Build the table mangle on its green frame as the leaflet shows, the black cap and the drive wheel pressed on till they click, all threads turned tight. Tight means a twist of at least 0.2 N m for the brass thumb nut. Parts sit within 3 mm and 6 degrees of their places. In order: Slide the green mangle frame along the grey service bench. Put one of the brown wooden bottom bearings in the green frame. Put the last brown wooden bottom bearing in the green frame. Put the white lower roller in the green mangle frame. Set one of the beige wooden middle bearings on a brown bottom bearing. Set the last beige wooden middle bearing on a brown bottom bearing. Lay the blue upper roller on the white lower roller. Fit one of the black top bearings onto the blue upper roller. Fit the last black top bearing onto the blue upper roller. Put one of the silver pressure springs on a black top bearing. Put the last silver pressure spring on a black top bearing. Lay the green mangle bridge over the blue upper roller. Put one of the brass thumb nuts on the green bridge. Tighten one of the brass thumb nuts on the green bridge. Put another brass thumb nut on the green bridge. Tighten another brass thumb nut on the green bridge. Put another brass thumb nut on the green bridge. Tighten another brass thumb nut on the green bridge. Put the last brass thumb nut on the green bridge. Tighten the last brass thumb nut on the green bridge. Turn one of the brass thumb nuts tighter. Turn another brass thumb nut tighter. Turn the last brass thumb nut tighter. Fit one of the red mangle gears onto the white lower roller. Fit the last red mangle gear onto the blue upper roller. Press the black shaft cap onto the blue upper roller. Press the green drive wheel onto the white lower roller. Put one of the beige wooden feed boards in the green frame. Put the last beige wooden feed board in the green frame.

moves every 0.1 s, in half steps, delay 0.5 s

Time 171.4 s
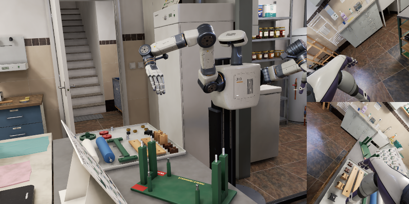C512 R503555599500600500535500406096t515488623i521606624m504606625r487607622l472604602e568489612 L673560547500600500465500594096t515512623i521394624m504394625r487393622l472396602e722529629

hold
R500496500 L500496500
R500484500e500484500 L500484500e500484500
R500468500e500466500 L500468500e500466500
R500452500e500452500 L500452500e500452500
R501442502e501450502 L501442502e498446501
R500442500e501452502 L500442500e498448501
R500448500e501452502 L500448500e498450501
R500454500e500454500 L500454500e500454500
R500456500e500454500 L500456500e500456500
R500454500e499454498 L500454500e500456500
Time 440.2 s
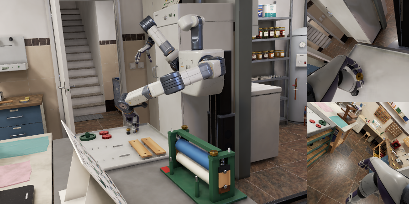C512 R479528800500600500407500464096t515488623i521606624m504606625r487607622l472604602e493462735 L466617633500600500483500401020t515471624i524437625m506435625r490460565l479461560e519542564

hold
Lr500499497l500499498
hold
L501478497500498500500
L504442491500496500500r499499498l500499498
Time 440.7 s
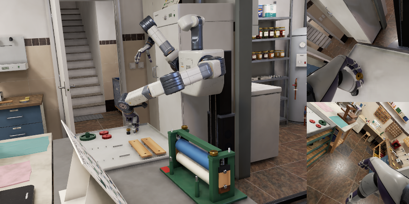C512 R479528800500600500407500464096t515488623i521606624m504606625r487607622l472604602e493462735 L466618633500600500483500401018t515469624i524437625m506436625r491460560l479461555e519542564

L515416466500480500500e537444456
L535416429500458500500e578432423
L550426395500438500500t500490497r500498499l500499499e620430403
L560434380500428500500e642438407
L561440377502426499500t500488497i499505499m500507498e651446422
L560444380502426499500t500486496i499506498m500508497e656456438
L559446381502426499500t501485495i499507498e654470455
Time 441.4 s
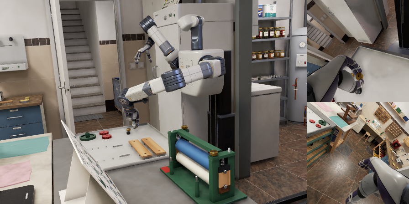C512 R479528800500600500407500464096t515488623i521606624m504606625r487607622l472604602e493462735 L467609631500600500487500401018t515469624i524437625m506436625r490458556l478459552e522537560

L558448379499426498500m500509496e655482469
L559450378499426498500e651498482
L559454378499426498500e648514493
L559456378500426500500e636530505
L558458377500426500500
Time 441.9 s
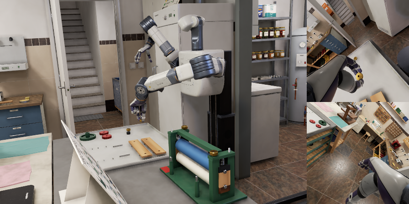C512 R480528800500600500407500464096t515488623i521606624m504606625r487607622l472604602e493462735 L480593604499600500543501410018t515469624i523437625m506436625r490457555l478458551e555522540

L558460379499426498500
L558464379499426498500
L557466378499426498500
L559468374499426498500
L559470374499426498500
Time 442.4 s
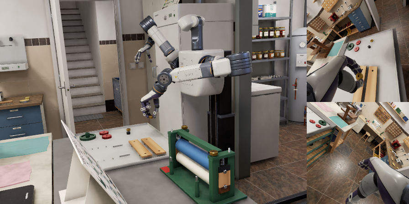C512 R480528800500600500407500464096t515488623i521606624m504606625r487607622l472604602e493462735 L494581575499600500587501451017t515469624i524437625m506436625r490457555l478458551e592523536

L558472377499426498500e533528518
L558474377500424496500e520526511
L558476377500426496500e513514506
L558480377499426498500e506502503
L558482377499426498500e500496500
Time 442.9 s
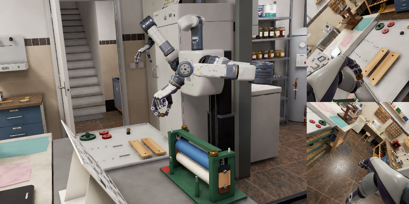C512 R479528800500600500407500464096t515488623i521606624m504606625r487607622l472604602e493462735 L508573546499600501599501511017t515469624i524437625m506436625r490457555l478458551e614534541

L558484377499426498500e490492494
L557486375498426497500e480482489
L558490377498426497500e474482487
L557490375498424497500
L557492378499426498500
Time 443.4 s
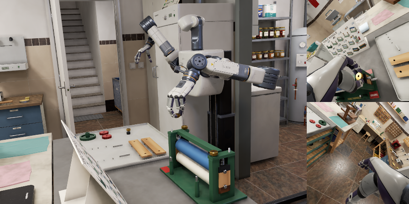C512 R479528800500600500407500464096t515488623i521606624m504606625r487607622l472604602e493462735 L522567516499600501575500566017t515469624i524437625m506436625r490457555l478458551e621539544

L558496377499426498500
L558498377499426498500
L557500378500426496500
L552506385501430497500
L543516399499438498500
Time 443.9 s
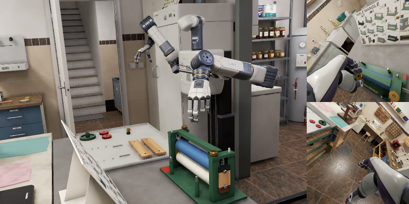C512 R479528800500600500407500464096t515488623i521606624m504606625r487607622l472604602e493462735 L536564487499600501523500597017t515469624i524437625m506436625r490457555l478458551e617536542

L532528427498454497500
L517544461498474497500
L504544486
hold
Lt500487497i499505499m499508497
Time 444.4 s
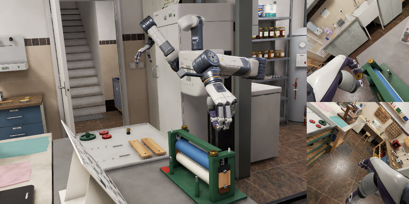C512 R480528800500600500407500464096t515488623i521606624m504606625r487607622l472604602e493462735 L550564458499600501463498593017t515469624i524437625m506436625r490457555l478458551e602526537

Lt500490498i500503500m499507498
Li500503499
L498500501t500490497
hold
L500502500
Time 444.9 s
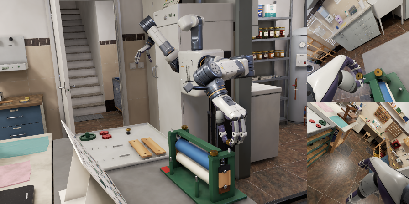C512 R479528800500600500407500464096t515488623i521606624m504606625r487607622l472604602e493462735 L554573448500600501444500583017t515469624i524437625m506436625r490457555l478458551e591525536

L498504501
L497506502
L497510502
L498512501e501498502
L500514500e501496502
